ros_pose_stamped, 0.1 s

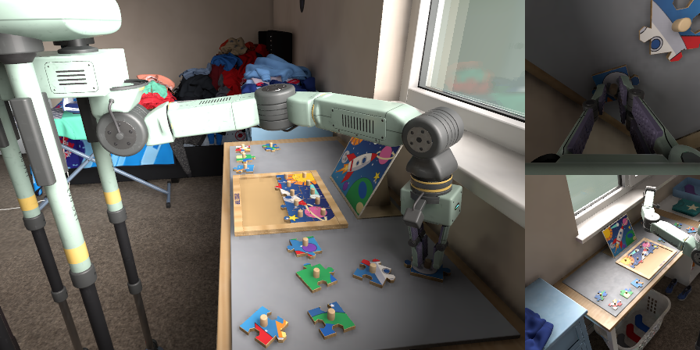R 827 -334 44, 15 0 -99, -63 77 -10, 18. Base. Camera 472 -826 452, 9 91 -41, 99 -11 -3
pose: {position: {x: 0.8275, y: -0.3337, z: 0.0440}, orientation: {x: -0.337, y: 0.938, z: -0.026, w: 0.072}}
gripper: {position: 0.0184}
base: {forward: 0.0000, left: 0.0000, turn_left: 0.000}

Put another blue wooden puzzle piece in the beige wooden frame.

pose: {position: {x: 0.8275, y: -0.3334, z: 0.0423}, orientation: {x: -0.338, y: 0.938, z: -0.027, w: 0.073}}
gripper: {position: 0.0080}
base: {forward: 0.0000, left: 0.0001, turn_left: 0.000}
